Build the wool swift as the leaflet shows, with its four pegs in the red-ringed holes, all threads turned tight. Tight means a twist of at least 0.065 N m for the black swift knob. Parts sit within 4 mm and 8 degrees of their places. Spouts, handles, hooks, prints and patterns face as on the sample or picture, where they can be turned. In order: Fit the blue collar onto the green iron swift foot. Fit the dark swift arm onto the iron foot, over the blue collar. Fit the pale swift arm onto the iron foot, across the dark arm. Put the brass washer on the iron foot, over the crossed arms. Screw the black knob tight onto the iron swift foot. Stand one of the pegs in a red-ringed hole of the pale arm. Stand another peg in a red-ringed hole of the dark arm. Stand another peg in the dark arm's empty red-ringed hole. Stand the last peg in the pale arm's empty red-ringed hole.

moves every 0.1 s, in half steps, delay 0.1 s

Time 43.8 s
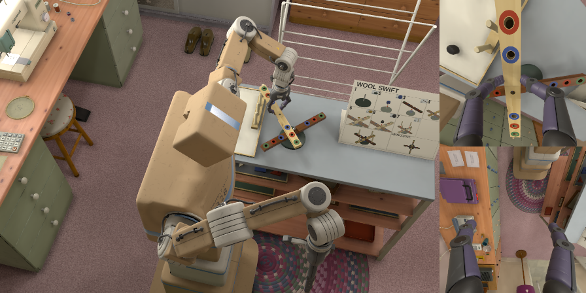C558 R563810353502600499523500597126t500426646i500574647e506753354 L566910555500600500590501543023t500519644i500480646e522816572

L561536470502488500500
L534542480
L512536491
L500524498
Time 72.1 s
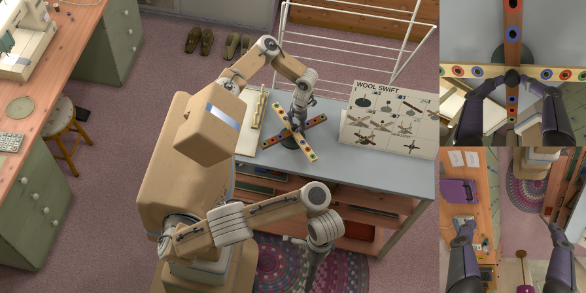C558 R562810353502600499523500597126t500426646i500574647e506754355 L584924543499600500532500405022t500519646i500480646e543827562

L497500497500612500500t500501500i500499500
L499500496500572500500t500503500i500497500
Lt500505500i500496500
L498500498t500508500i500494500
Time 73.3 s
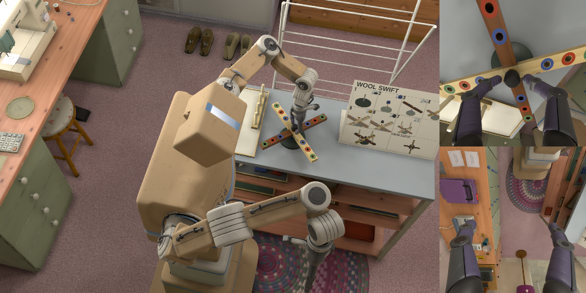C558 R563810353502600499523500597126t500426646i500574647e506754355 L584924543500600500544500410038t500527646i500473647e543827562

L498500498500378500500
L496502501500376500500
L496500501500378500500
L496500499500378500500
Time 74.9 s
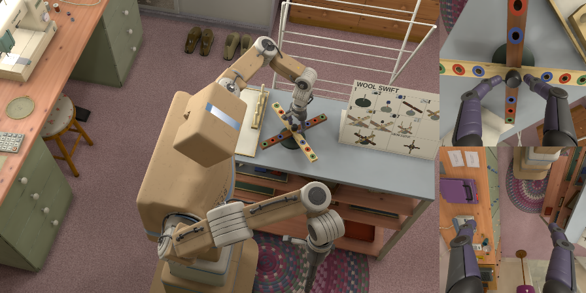C558 R563810353502600499523500597126t500426646i500574647e506754355 L583924543500600500427500568038t500527646i500473647e541830562

L498500498500376500500
L498500498500376500500
L498500498500376500500
L498502498500378500500t500494500i500505500
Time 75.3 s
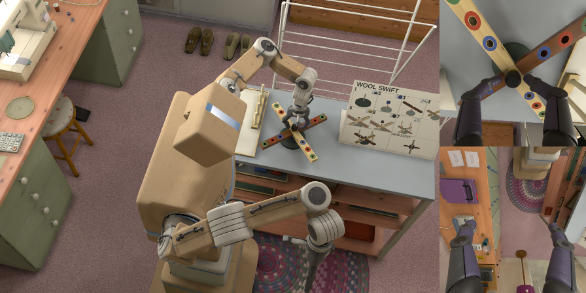C558 R563810353502600499523500597126t500426646i500574647e506754355 L584924543500600500400500498038t500527646i500473647e540831562

L498502498500378500500e505500497
L498500498500406500500t500494500i500505500
L498500498500448500500t500494500i500505500
Lt500499500i500505500
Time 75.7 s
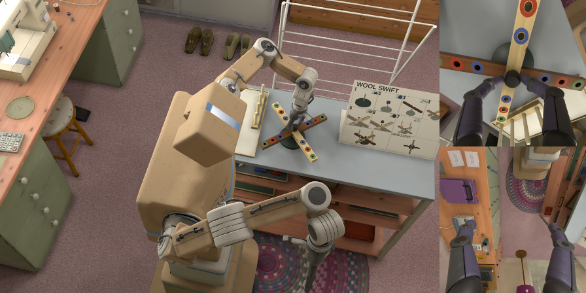C558 R563810353502600499523500597126t500426646i500574647e506753355 L583924543500600500429500430027t500521647i500478647e540831562

Lt500498499i500503499
Lt500494498i500509497
L498500498500526500500t500489496i500514495
L498500498500572500500t500488495i500516494
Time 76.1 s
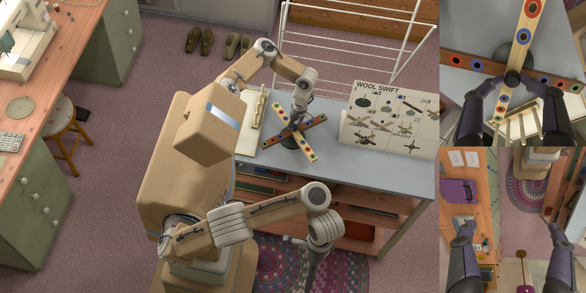C558 R563810353502600499523500597126t500426646i500574647e506753355 L583924543499600500425500434024t500520646i500479646e541831562

L498500498500608498500t500488495i500517494
L498500498500622498500t500488496
L498500498500622500500
L500500498500624500500
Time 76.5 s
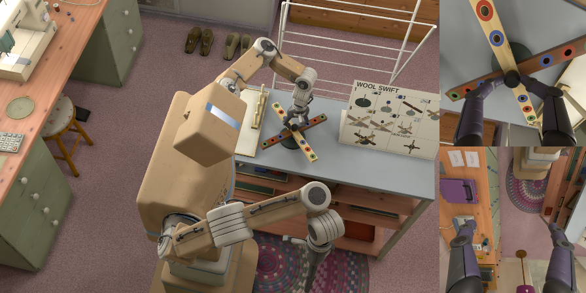C558 R562810353502600499523500597126t500426646i500574647e506753355 L583925543500600500400500497023t500519646i500479646e540831562

L500500498500624500500
L500500498500622500500e506488499
L498500498500622500500
L497500497500624498500
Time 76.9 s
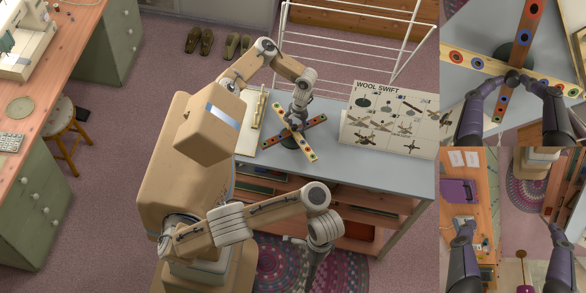C558 R563810353502600499523500597126t500426646i500574647e506754355 L583925543500600500443500582023t500520646i500480646e541829562

L497500497500622498500
L497500497500622500500
L497500497500622500500
L497500497500624500500
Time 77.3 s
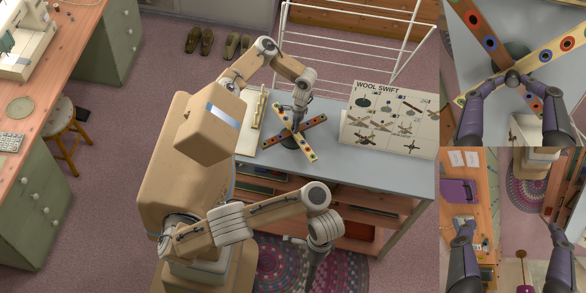C558 R563810353502600499523500597126t500426646i500574647e506754355 L583925543500600500527500596023t500520646i500480646e541829562

L497500497500622500500
L497500497500620500500
L497500497500624500500
L497500497500624500500
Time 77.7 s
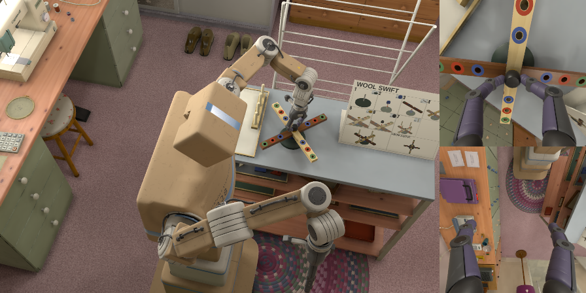C558 R563810353502600499523500597126t500426646i500574647e505754354 L584925543500600500586500552023t500520646i500480646e541829562

L497500497500624500500e508488498
L497500497500622500500
L497500497500624500500
L496500499500622500500
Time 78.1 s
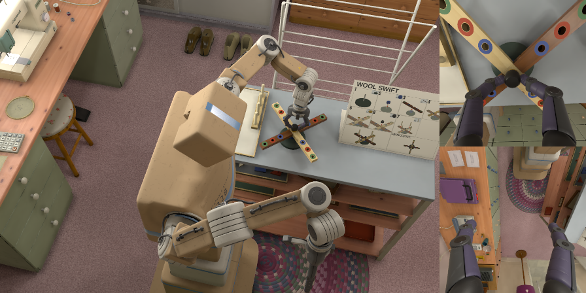C558 R563810353502600499523500597126t500426646i500574647e505753354 L584925543500600500594500467023t500520646i500480646e542827562

L496500499500624500500
L496500499500624500500
L496500499500624500500t500494498i500508498
L496500499500624500500t500501500i500501500
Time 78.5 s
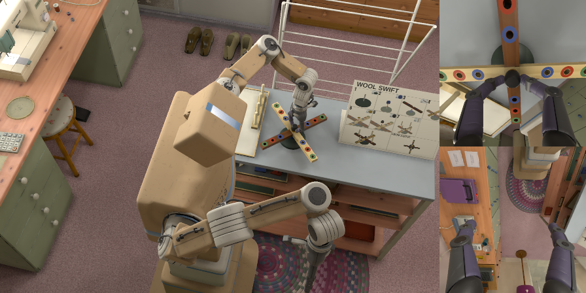C558 R563810353502600499523500597126t500426646i500574647e505753354 L584925543500600500524500403023t500520646i500480646e542827562

L498500498500598500500t500502500i500498500
L498500498500550500500t500504500i500496500
Lt500507500i500494500
Li500494500
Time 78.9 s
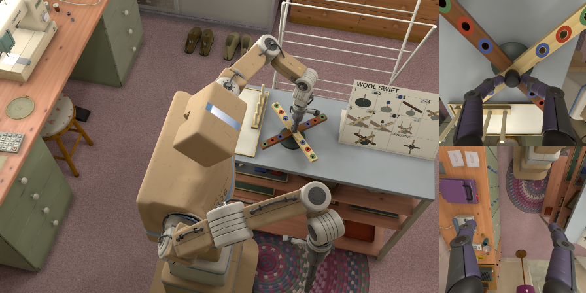C558 R562810353502600499523500597126t500426646i500574647e505753355 L583925543500600500480500402032t500524646i500476647e543826562

Lt500503500i500497500
hold
L498500498500474500500
L498500498500428500500
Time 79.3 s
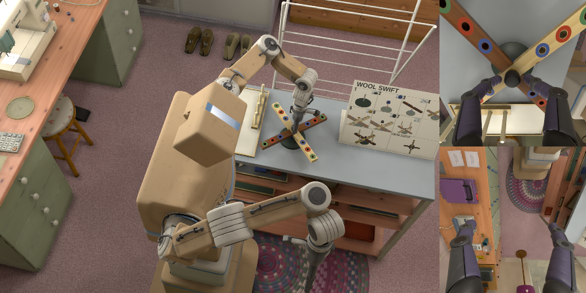C558 R563810353502600499523500597126t500426646i500574647e506754355 L584925543500600500487500401038t500527646i500473647e543826562

L498502498500392500500
L498502498500378500500e502498500
L498500498500376500500
L498500498502376500500
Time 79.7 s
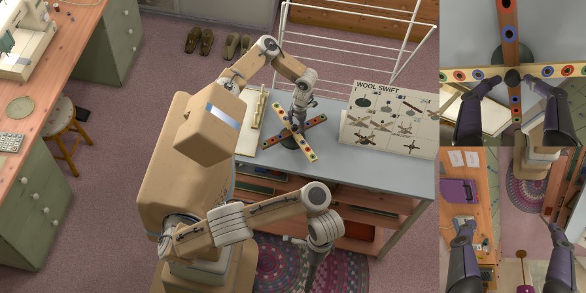C558 R563810353502600499523500597126t500426646i500574647e506754355 L584925543500600500554500416038t500527646i500473647e542827562

L498500498502378500500
L498500498500376500500
L498500500500376500500
L498502500500378500500
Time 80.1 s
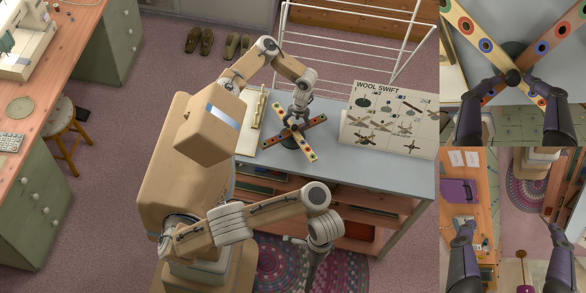C558 R563810353502600499523500597126t500426646i500574647e506754355 L584924543500600499600500499038t500527646i500473647e542828562

L498502498500378500500
L498500498500376500500
L498500498500378500500e502496500
L498500498500376500500
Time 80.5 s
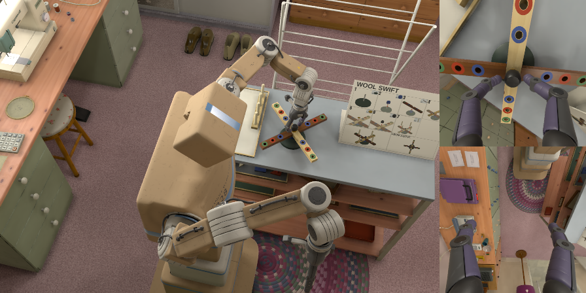C558 R563810353502600499523500597126t500426646i500574647e506754355 L583925543500600499565501576038t500527646i500473647e541829562

L498500498500376500500
L496502499500378500500
L498502498500376500500
L498500498500376500500
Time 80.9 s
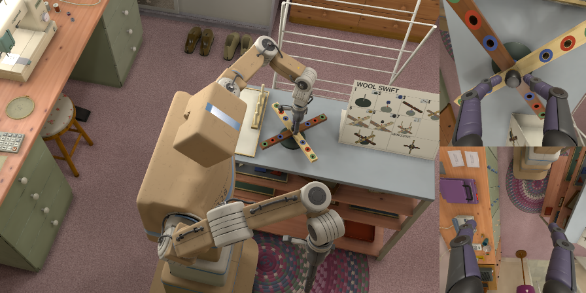C558 R563810353502600499523500597126t500426646i500574647e506754355 L583925543500600500493501600038t500527646i500473647e541829562

L498500498500378500500
L498500498500378500500
L498500498500380500500
L498502498500378500500
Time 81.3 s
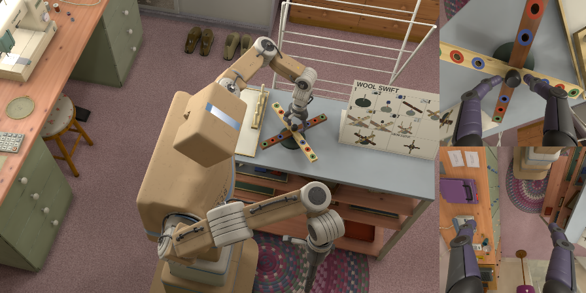C558 R563810353502600499523500597126t500426646i500574647e506754355 L583924543500600500413500549038t500527646i500473647e540830562

L498502498500378500500e507498496
L498502498500378500500
L498500498500378500500t500494500i500506500
L498500498500376500500
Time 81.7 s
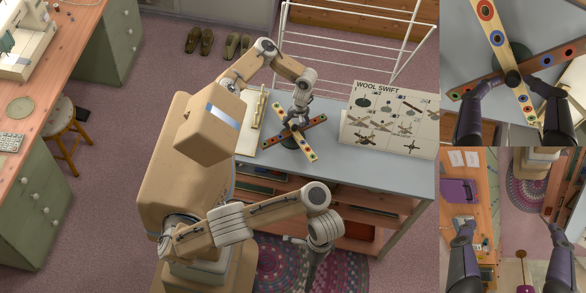C558 R563810353502600499523500597126t500426646i500574647e506754355 L584925543500600500403500475038t500527646i500473647e541830562

L498500498500404500500t500494500
L498500498500450500500t500494500i500506500
Lt500499500i500506500
Lt500496498i500506498
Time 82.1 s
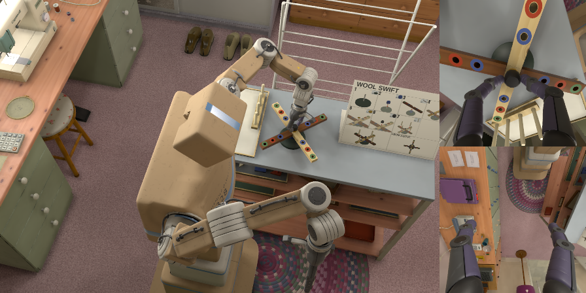C558 R563810353502600499523500597126t500426646i500574647e506754355 L583925543500600500431500428026t500521647i500478647e540831562

Lt500492496i500512495
L498502498500528500500t500488495i500517493
L498500498500574500500i500516494
L498500498500610498500
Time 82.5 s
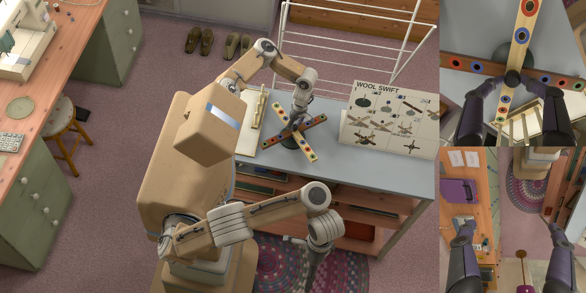C558 R563810353502600499523500597126t500426646i500574647e506754355 L583925543499600500416500446023t500520645i500480646e541831562

L498500498500620498500
L498500498500622500500
L498500498500622500500
L498500498500622500500
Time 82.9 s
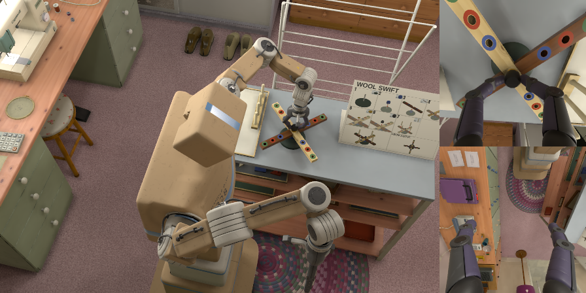C558 R563810353502600499523500597126t500426646i500574647e506754355 L583925543500600500404500530023t500520645i500480646e540831562

L498500498500622500500e506488499
L497500497500622500500
L497500497500624500500
L497500497500622500500
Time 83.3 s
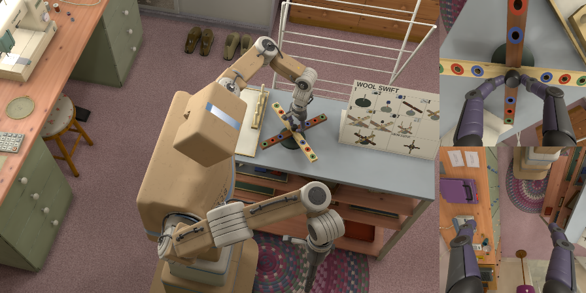C558 R563810353502600499523500597126t500426646i500574647e505753354 L583925543500600500462500592023t500520645i500480646e541829562

L497500497500622500500
L497500497500622498500
L497500497500624498500
L498500498500626500500
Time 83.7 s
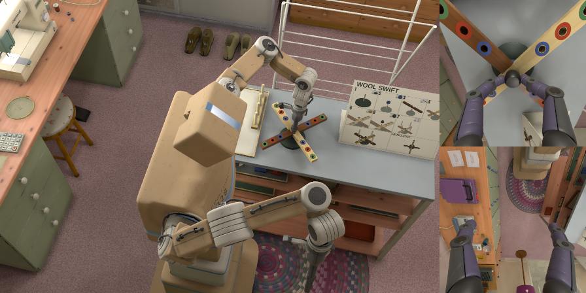C558 R563810353502600499523500597126t500426646i500574647e505753354 L584925543500600499546500589023t500520646i500480646e541829562

L498500498500624500500
L497500497500624500500
L497500497500624500500
L498500498500624500500e506486499
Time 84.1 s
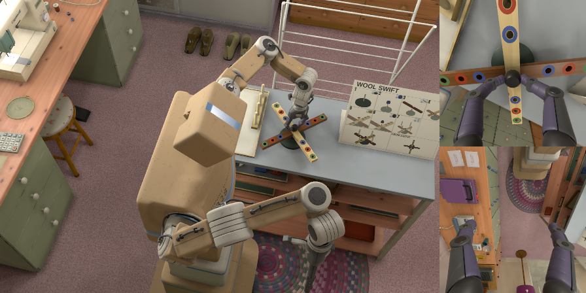C558 R563810353502600499523500597126t500426646i500574647e505753354 L584925543500600499598501520023t500520645i500480646e542829562

L498500498500622500500
L498500498500624500500
L497500497500624500500
L498500498500624498500
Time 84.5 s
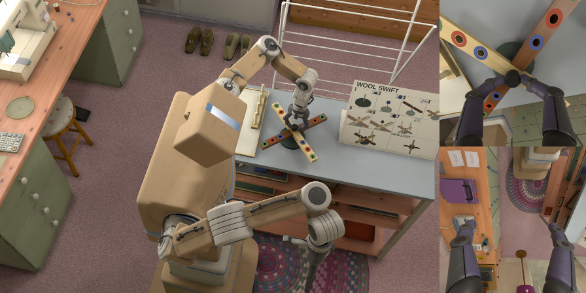C558 R563810353502600499523500597126t500426646i500574647e505754355 L584925543499600500578501438023t500520645i500480646e543827562

L498500498500622498500
L498500498500624500500t500495499i500508498
L498500498500622500500t500501500i500501500
L498500498500598500500t500502500i500498500
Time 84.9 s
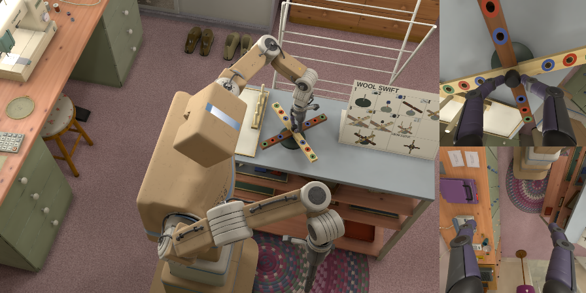C558 R562810353502600499523500597126t500426646i500574647e505754355 L584925543499600500513500401024t500520646i500480647e543827562

L498500498500550500500t500504500i500496500
Lt500505500i500495500
Li500495500
Lt500503500i500497500
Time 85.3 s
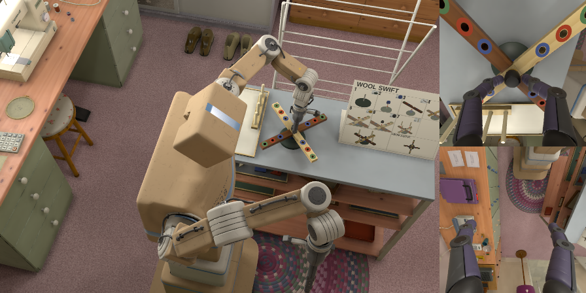C558 R563810353502600499523500597126t500426646i500574647e506754355 L584925543499600500479500402033t500525646i500475647e543826562

L498500498500474500500
L498500498500430500500
L498502498500398500500
L496502499502386500500
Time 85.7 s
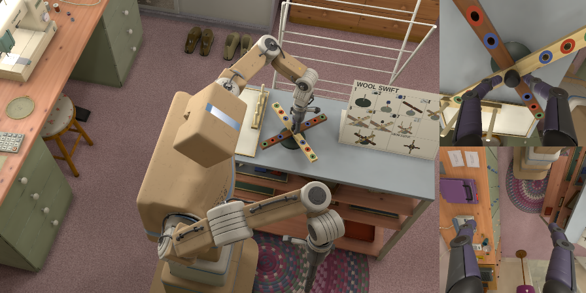C558 R563810353502600499523500597126t500426646i500574647e506754355 L584925543499600500521500402037t500527646i500473647e543827562

L498500498502386500500e498494500
L498500498500386500500
L500500498500386498500
L496502499500384500500
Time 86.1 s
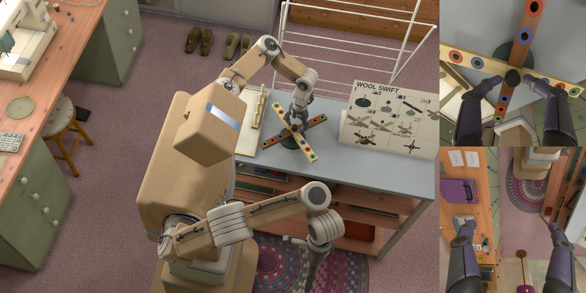C558 R563810353502600499523500597126t500426646i500574647e506754355 L584925543499600500586500449037t500527646i500473647e542827562

L498500498500386500500
L498500498500384500500
L498500498502386500500
L498502498502386500500
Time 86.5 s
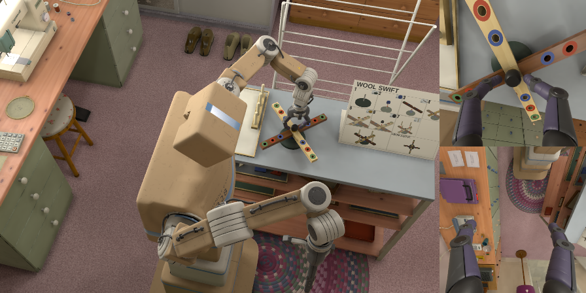C558 R563810353502600499523500597126t500426646i500574647e506754355 L584925543500600500596500527037t500527646i500473647e542828562

L498502498500384500500
L498500498500386500500
L498500500500386500500
L498500498500386500500e502496500
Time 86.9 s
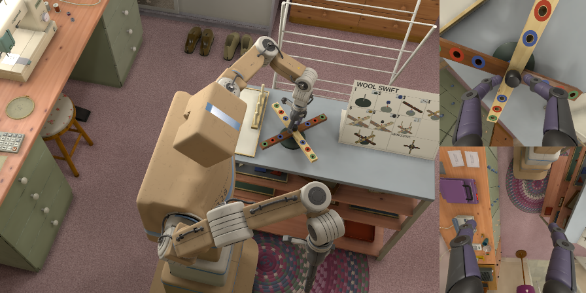C558 R563810353502600499523500597126t500426646i500574647e506754355 L584925543500600500546500589037t500527646i500473647e541829562

L498502498500384500500
L498500498500388500500
L498500498500386500500
L498500498500384500500
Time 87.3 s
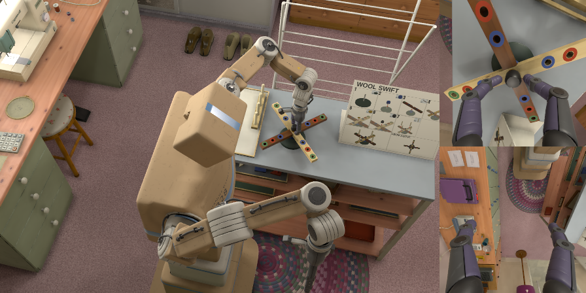C558 R563810353502600499523500597126t500426646i500574647e506754355 L583925543500600500465500594037t500527646i500473647e541830562

L498502498500386500500
L498502498500384500500
L498500498502386500500
L498500498502386500500
